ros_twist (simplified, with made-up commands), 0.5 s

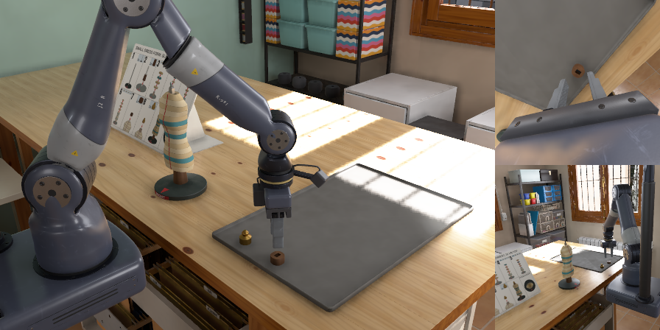R 383 -240 68, 1 0 -100, -62 -78 0, 40. Base. Camera -228 -888 647, 58 69 -43, 76 -65 -3

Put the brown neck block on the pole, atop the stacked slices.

twist: {linear: {x: -0.001, y: -0.002, z: -0.013}, angular: {x: 0.01, y: 0.01, z: -0.04}}
gripper: {position: 0.040}
cmd_vel: {linear: {x: 0.000, y: 0.000}, angular: {z: 0.000}}
